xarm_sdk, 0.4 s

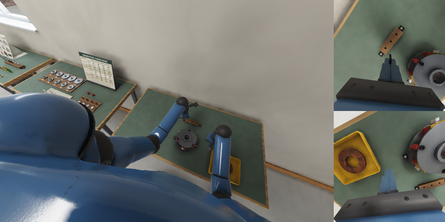R 446 -147 987, -1 0 -100, 18 98 0, 0. L 600 77 998, 22 -19 -96, -87 -48 -11, 6. Base. Camera 97 28 1759, 53 23 -82, 40 -92 0
right.set_servo_cartesian([446.3, -146.7, 987.0, 179.8, -0.3, 169.4])
right.set_gripper_position(0)
left.set_servo_cartesian([599.8, 77.0, 997.6, -173.5, -15.7, -62.6])
left.set_gripper_position(50)
base.move(0.0, 0.0, 0.0)

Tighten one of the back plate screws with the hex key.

right.set_servo_cartesian([448.8, -241.1, 978.0, 180.2, 0.0, 172.7])
left.set_servo_cartesian([492.7, 85.0, 1002.2, -175.5, -5.1, -103.8])
left.set_gripper_position(2)
base.move(0.1, -0.1, 0.0)
